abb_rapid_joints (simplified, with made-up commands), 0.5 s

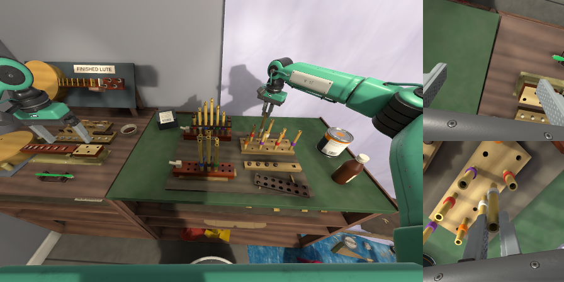R joints 99 35 -99 69 -82 89 -103, 732 -271 1129, 1 -1 -100, 68 73 0, 14. L joints 102 79 -85 110 98 -105 32, 481 467 1200, 0 0 -100, 0 100 0, 110. Torso joints 729. Base. Camera 138 1 1523, 72 0 -70, -1 -100 0
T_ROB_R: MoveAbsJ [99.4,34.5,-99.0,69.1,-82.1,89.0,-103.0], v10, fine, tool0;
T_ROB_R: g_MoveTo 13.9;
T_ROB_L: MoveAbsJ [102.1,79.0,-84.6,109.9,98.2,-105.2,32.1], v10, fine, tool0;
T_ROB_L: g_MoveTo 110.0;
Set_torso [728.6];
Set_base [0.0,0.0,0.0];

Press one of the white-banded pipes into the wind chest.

T_ROB_R: MoveAbsJ [106.5,33.8,-97.3,78.9,-77.6,94.0,-85.4], v300, fine, tool0;
T_ROB_R: g_MoveTo 0.0;
T_ROB_L: MoveAbsJ [102.1,78.9,-84.6,109.7,98.2,-105.3,32.0], v10, fine, tool0;
